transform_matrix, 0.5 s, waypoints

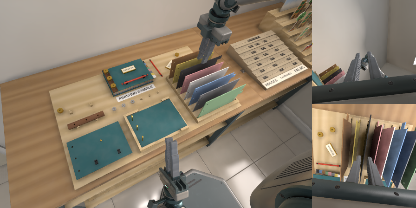R 586 -161 186, 0 0 -100, -100 0 0, 18. L 331 147 156, 68 -26 68, -71 0 71, 20. Base. Camera 201 310 695, 45 -30 -84, -47 -88 6
right matrix: -0.002 -1.000 -0.001 0.586 -1.000 0.002 0.000 -0.161 0.000 0.001 -1.000 0.186; gripper: 0.018
left matrix: 0.188 -0.706 0.683 0.331 0.965 0.001 -0.264 0.147 0.185 0.708 0.681 0.156; gripper: 0.020
base: 0.000 0.000 0.000

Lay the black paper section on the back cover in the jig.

right matrix: -0.002 -1.000 0.000 0.587 -1.000 0.002 0.000 -0.161 0.000 0.000 -1.000 0.145
left matrix: 0.188 -0.706 0.683 0.331 0.965 0.002 -0.264 0.146 0.185 0.708 0.681 0.156
